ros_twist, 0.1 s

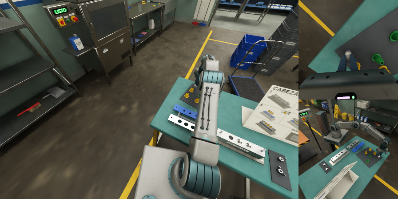R 754 -124 50, 0 1 -100, -86 -51 -1, 11. Base. Camera -2 163 689, 62 11 -78, 17 -98 0

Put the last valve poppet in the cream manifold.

twist: {linear: {x: -0.010, y: -0.002, z: 0.150}, angular: {x: 0.00, y: 0.00, z: 0.00}}
gripper: {position: 0.007}
cmd_vel: {linear: {x: 0.000, y: 0.000}, angular: {z: 0.00}}
